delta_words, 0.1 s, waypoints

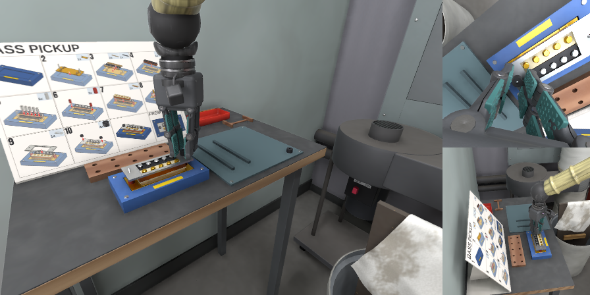R -78 209 434, 0 100 1, -97 0 23, 20. Camera 274, 0 44 90, 100 -1 0

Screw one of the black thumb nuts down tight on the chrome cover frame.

R left 1 ccw 55 tipright 1
